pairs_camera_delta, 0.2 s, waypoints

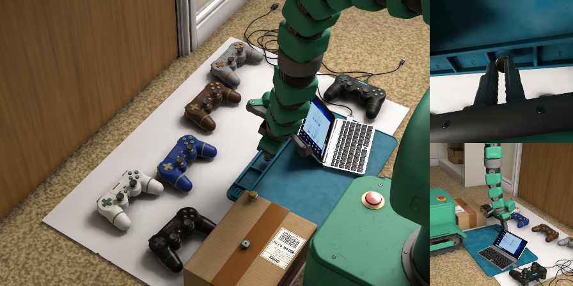R 143 21 1754, -11 45 89, -54 72 -43, 10. Camera 1354, -1 -68 -73

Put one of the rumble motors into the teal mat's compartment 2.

position x=-5 y=+7 z=-7 rotation rx=-0.3 ry=+0.0 rz=+0.1 grip=-10
